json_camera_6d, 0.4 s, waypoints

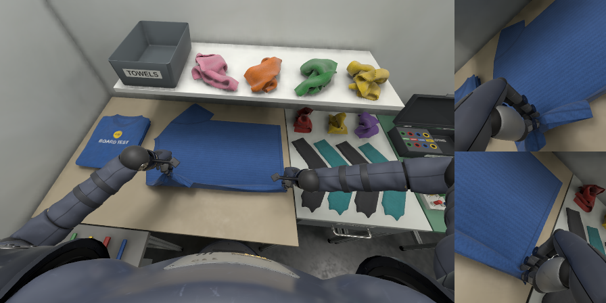R 251 147 758, -2 69 73, 10 -72 68, 0, tips 13 39 125, 22 50 125, 4 50 126, -12 47 122, -28 49 109. L -232 79 694, -2 69 73, -10 72 -68, 0, tips 14 -39 125, 21 -52 126, 5 -51 125, -12 -47 122, -27 -48 110. Base. Head 3 57. Camera 781, 0 -54 -84
{"right": {"position": [0.251, 0.147, 0.758], "rotation": [-0.994, -0.089, 0.056, 0.103, -0.722, 0.684], "gripper": 0.000, "thumb": [0.013, 0.039, 0.125], "index": [0.022, 0.050, 0.125], "middle": [0.004, 0.050, 0.126], "ring": [-0.012, 0.047, 0.122], "little": [-0.028, 0.049, 0.109]}, "left": {"position": [-0.232, 0.079, 0.694], "rotation": [0.995, 0.084, -0.057, -0.100, 0.722, -0.685], "gripper": 0.000, "thumb": [0.014, -0.039, 0.125], "index": [0.021, -0.052, 0.126], "middle": [0.005, -0.051, 0.125], "ring": [-0.012, -0.047, 0.122], "little": [-0.027, -0.048, 0.110]}, "base": [0.000, 0.000, 0.000], "head": [0.053, 1.001]}

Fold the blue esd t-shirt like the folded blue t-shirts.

{"right": {"position": [0.251, 0.143, 0.760], "rotation": [-0.995, -0.085, 0.061, 0.103, -0.713, 0.694], "gripper": 0.000, "thumb": [0.019, 0.076, 0.106], "index": [0.018, 0.029, 0.115], "middle": [0.005, 0.040, 0.120], "ring": [-0.012, 0.048, 0.122], "little": [-0.028, 0.049, 0.109]}, "left": {"position": [-0.230, 0.068, 0.698], "rotation": [0.995, 0.088, -0.050, -0.098, 0.718, -0.689], "gripper": 0.000, "thumb": [0.019, -0.076, 0.105], "index": [0.019, -0.031, 0.117], "middle": [0.005, -0.040, 0.120], "ring": [-0.012, -0.047, 0.122], "little": [-0.027, -0.048, 0.110]}, "base": [0.000, 0.000, 0.000], "head": [0.054, 1.001]}
